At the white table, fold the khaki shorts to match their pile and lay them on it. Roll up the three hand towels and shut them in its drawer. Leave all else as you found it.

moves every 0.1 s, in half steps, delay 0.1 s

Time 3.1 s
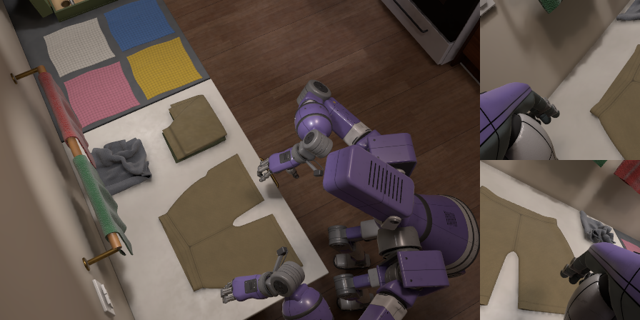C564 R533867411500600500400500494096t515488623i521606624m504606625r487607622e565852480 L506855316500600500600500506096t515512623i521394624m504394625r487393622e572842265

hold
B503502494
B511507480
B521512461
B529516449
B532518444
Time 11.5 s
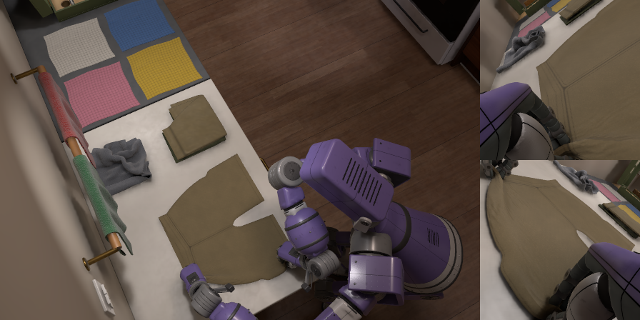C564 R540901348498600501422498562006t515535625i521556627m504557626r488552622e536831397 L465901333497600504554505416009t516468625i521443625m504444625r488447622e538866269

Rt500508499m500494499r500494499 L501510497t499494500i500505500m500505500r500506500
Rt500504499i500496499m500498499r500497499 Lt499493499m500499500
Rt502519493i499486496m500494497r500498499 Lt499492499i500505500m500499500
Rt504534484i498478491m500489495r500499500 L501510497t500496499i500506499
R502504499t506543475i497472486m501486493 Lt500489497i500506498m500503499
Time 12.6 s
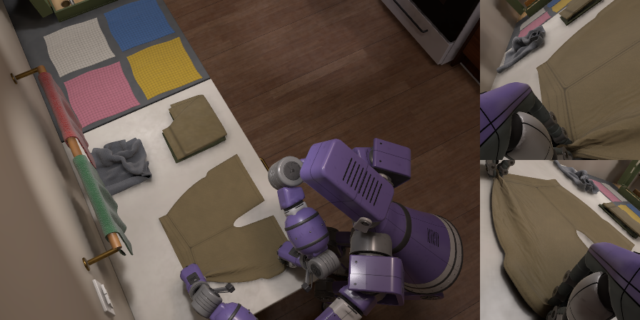C564 R540901348498600501422498562001t516538625i522554626m506554626r487547622e536831398 L466901333498600504554505416000t515461625i521447626m505447625r488453622e538866269

L499508498
R502498499 L500502500497500499500
R500490500499500498500 L498496501
R497478502498500497500t505541476 L497484502499500498500
R496468505 L497474502499500498500
R496466508499500498500 L496472505
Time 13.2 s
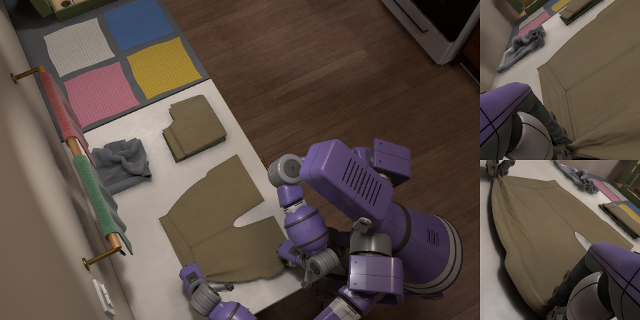C564 R540896349500600500422500562001t516538625i522554626m506554626r487547622e536829400 L465898333498600503554503416000t515460624i521447626m505448625r488453622e537864270

R495468511 L497476507497500499500
R491472516 L494478509
R490474521 L493480512499500498500
R488474525 L493482514499500498500
R484474530e506472537 L493482514497500499500
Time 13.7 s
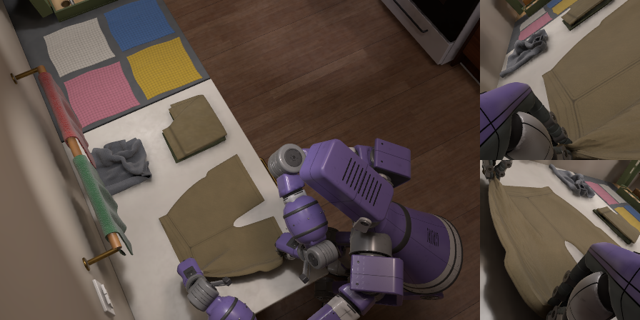C564 R537889353500600500422500562001t516538625i522554626m506554626r487547622e536825407 L464892336499600501554501416000t515460624i521447626m505448625r488453622e534862273

R482478534501500497500e512460540 L491486516497500499500
R482480534e511468541 L490486517
R480480535500500500500e507480543 L491488518499500498500
R480482538 L491488518
R480486538 L489490519
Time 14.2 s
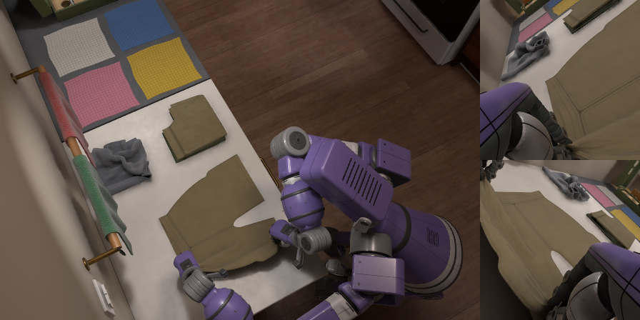C564 R532883363501600500422501562001t516538625i522554626m506554626r487547622e539818418 L462888340500600500554500416000t515460624i521447626m505448625r488453622e530860278

R481488537 L490490521497500499500
R482490534 L491492518
R482490534 L491492518
R482490534 L489492519
R482492534 L489492519500498500500
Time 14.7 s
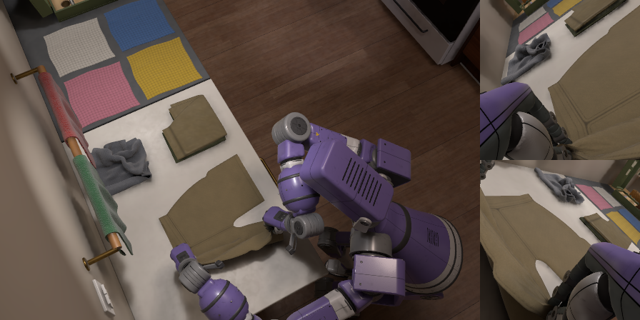C564 R527880372501600500422501562001t516538625i522554626m506554626r487547622e540817429 L459886346501600499554498416000t515460624i521447626m505448625r488453622e527858284

R482494534 L489492519
R482494534500502500500 L490494521501498502500
R483492536 L488494522
R481494537500502500500 L488494522500498500500
R480496535 L488494522
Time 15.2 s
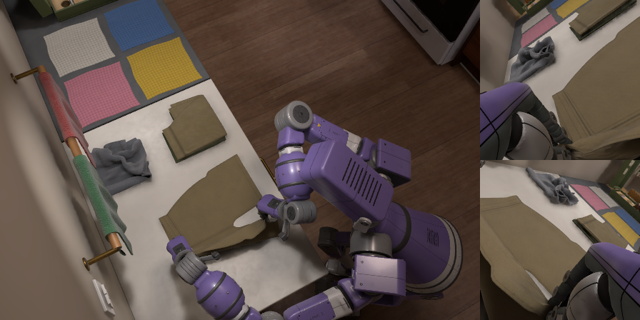C564 R522878383501600499422501563001t516538625i522554626m506554626r487547622e543818440 L456884352501600499555499417000t515460624i521447626m505448625r488453622e524857289

R480496535500502500500 L488496522500498500500
R484498530500504500500 L489498519
R486498526 L491498516500498500500
R489498519 L493498512
R493500514 L496498508
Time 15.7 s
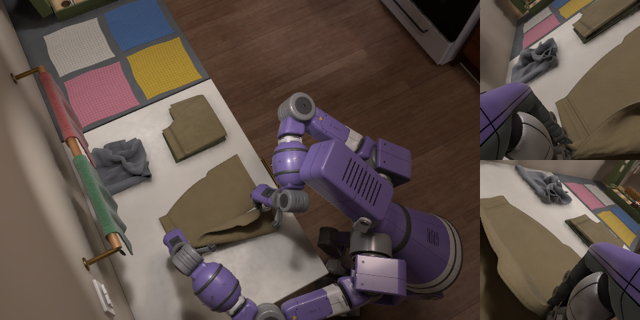C564 R518878389501600499424501564001t516538625i522554626m506554626r487547622e545819447 L453883356501600499556499417000t515460624i521447626m505448625r488453622e522856294

L498500504
hold
R500500500
hold
hold
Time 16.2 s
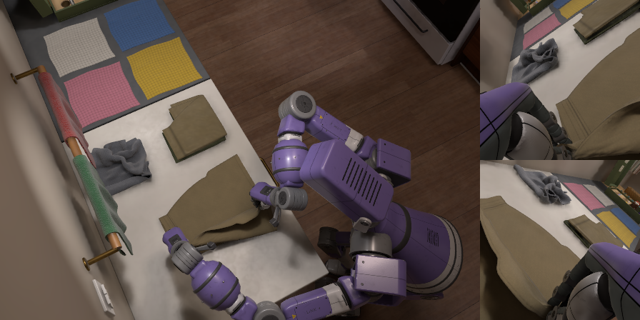C564 R518878390501600499424501564001t516538625i522554626m506554626r487547622e546820448 L453883357501600499556499417000t515460624i521447626m505448625r488453622e521856295

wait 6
R496500508 L496502505
R491500516499502498500 L495504511
R487500523497502495500 L492504517
R484500530496502493500 L489506519
R482502534494502494500 L488506522
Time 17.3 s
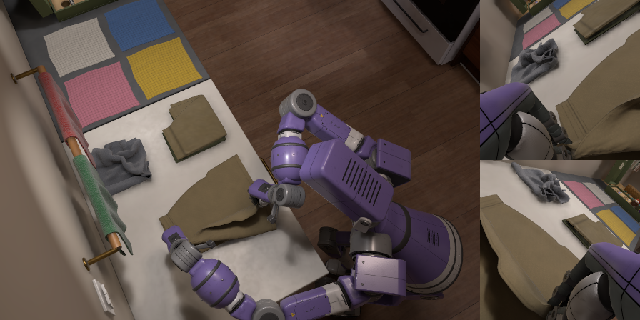C564 R516878394503600498424504565001t516538625i522554626m506554626r487547622e547821453 L452884359501600499556499417000t515460624i521447626m505448625r488453622e520856298

R480502535494502494500 L488508522
R481502537496502493500 L487508523
R481502537496502493500e518508531 L488508522
R480504535493502493500e520508530 L488508522e497494521
R480504535493502493500 L489510519
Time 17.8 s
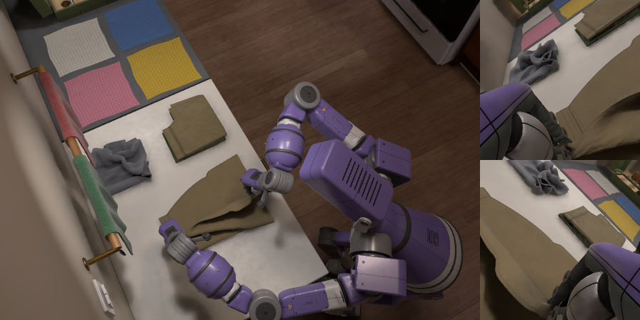C564 R510878404510599492426513566001t516538625i522554626m506554626r487547622e552824462 L448887366501600499556499417000t515460624i521447626m505448625r488453622e519855305

R482504534493502493500t505542476i497473486m499485492 L489508519
R482504534493502493500 L491510518
R482506534493502493500 L491510518
R482510534493502493500 L490510517
R482516534493502493500 L491510518
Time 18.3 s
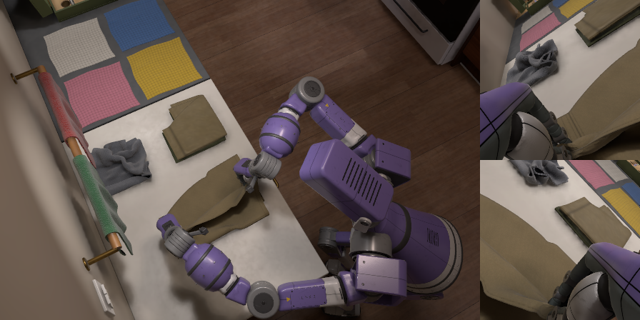C564 R506880413517597485429523566001t515538625i521554626m506554626r487547622e556828468 L446889371501600499556499417000t515460624i521447626m505448625r488453622e518855311

R482518534493502493500 L491510516
R482518534493502493500 L491512516
R482520534494502492500 L491512516
R482522531494502492500 L493512514
R484524530492502491500 L492512513
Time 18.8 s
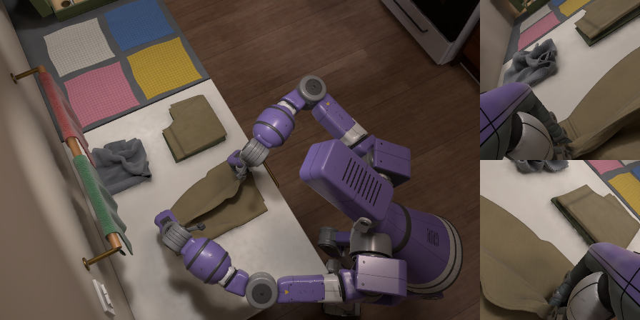C564 R501885422524595478432532566000t515538625i521553626m506554626r487547622e558833472 L443892375501600499556499417000t515460624i521447626m505448625r488453622e517856318

R484524530492502491500 L492512513
R484524530492500491500 L493512512
R486524529490500492500 L495514511
R485526527490500492500 L495516511
R486528526492500491500 L495514511
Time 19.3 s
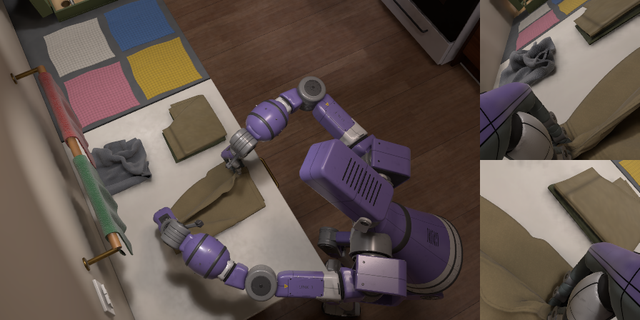C564 R497892429531590470435543563000t515538625i521553626m506554626r487547622e559839474 L442896378501600499556499417000t515460624i521447626m505448625r488453622e517856323

R488530525491500489500 L494514509497498499500
R488528522492500491500 L496514508
R492524517493500493500 L497512507
R495516511497500495500 L497508502
R496512508498500497500 L497506502
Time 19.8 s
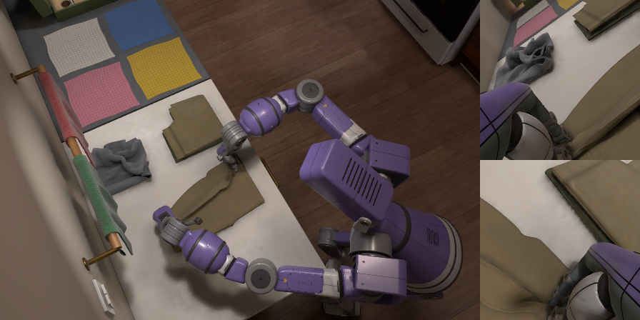C564 R495898434537585463439552559000t515538625i521553626m506554626r487547622e558843475 L441899380501600498557498418000t515460624i522447626m505448625r488453622e517856327

hold
hold
hold
hold
hold
R498500504t505542477i497473487m499486493r500501500 L499504503t506461477i497527486m500511494
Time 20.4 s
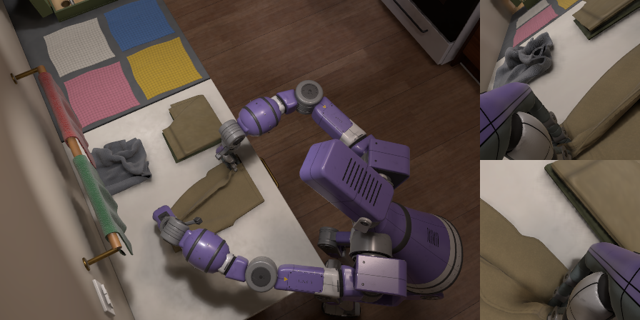C564 R494899435538585463439553559000t515538625i521553626m506554626r487547622e558843474 L441899381501600498557498418000t515460624i522447626m505448625r488453622e517856328

R496498505503500501500t503527488i499486494m498496497r499509502 L498502504503500501500t503475488i498514493m499501498r499491501
R494498506505500504500t500496499i500512500m498514500r498524502 L496502508t500506499i500489500m498482501r499479502
R494496509506500506500t500474500i499526500m498527500r499534501 L495502511504500502500t500530501i500477500m498470501r500466500
R493496512506500506500t500467500i499528500m500524500r500523499 L496498515505500504500t500535501i500473499m499472501r500473499
R494496509504500507500t500473500i499523499m500517500r502510498e504490502 L496498512505500504500t500533499i500477498r501485498
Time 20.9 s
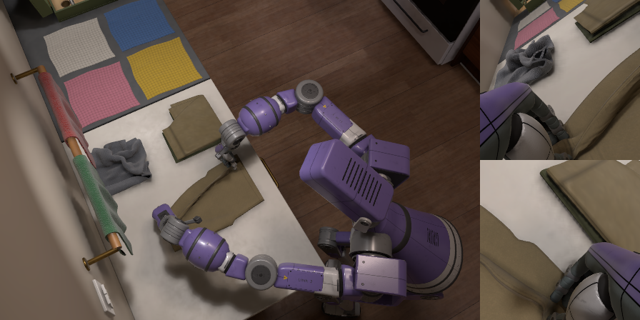C564 R493898437535587466438549561040t515519625i521572626m504575626r486578623e558842475 L440899383499600501557501418043t515482625i521426627m504421626r487422623e518856329

R492498510506500506500t500490499i500516498m500513499r502509498 L496498512505500504500t500519498i500489499r501493499
R492498513506500506500i500514498m500510499r501506499 L494498513505500504500t500503500i500497500
R492500513506500506500i500511499m500508499 L496498512505498504500t500495501r500498500
R493500512506500506500 L496498512507496503500t500493501
R493498512506500506500 L494498509507496503500
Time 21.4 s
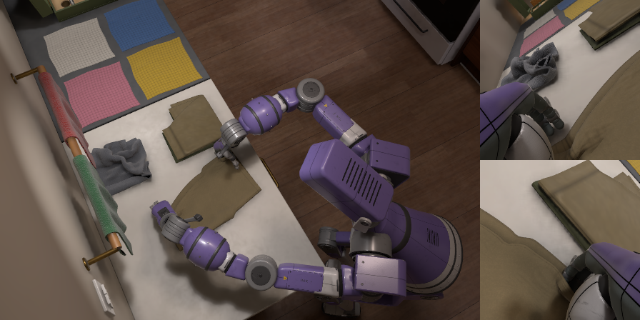C564 R491897440530591471435542564065t515509624i521588624m504589624r488585622e559841475 L439898386496600505558507419062t515493625i521416626m504415626r488415622e518858329

R493496512504500507500i500503500m500500501 L495498511506496506500
R492496513504500507500i500501500m500497501 L496496512506496506500
R493494512506500506500i500496501m500495501 L497496509505496504500t500499500
R495494511506500506500i500494501 L496496508505496504500
R495494511504500507500 L497498507
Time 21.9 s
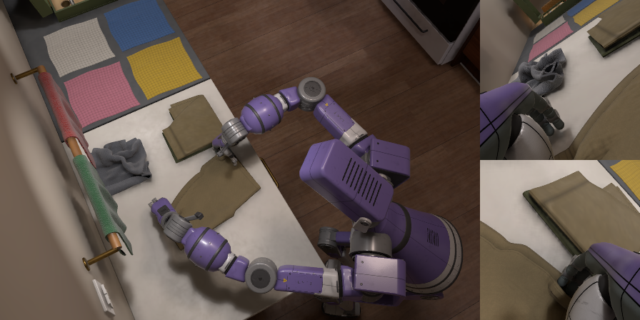C564 R489896443525594476433535565062t515509624i521587625m504585625r488585622e560840476 L437897389492599510561513422061t515491625i521416626m504415626r487415622e518859327

R492494510504500507500i500497500 L498496508504498502500
R492492510505500504500 L497494509505496504500
R494492509505498504500 L496496508505496504500
R494492509506498506500 L497494507505498504500
R495492511504498507500 L498494508504498502500
